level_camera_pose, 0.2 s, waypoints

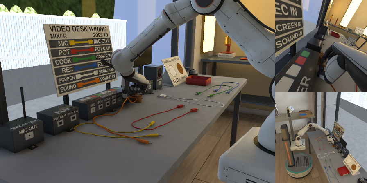R -42 339 1184, -15 94 29, 58 -15 80, 0, tips 22 53 154, 26 78 157, 9 64 89, -15 61 79, -31 59 72. Base. Camera 372, 0 25 97, 100 0 0
R490585546485594529558485580000t500500500i500500500m500500500r500500500l500500500 B500500500

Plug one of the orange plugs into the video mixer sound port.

R487584547484594529558485580000t505518490i504481488l501500500
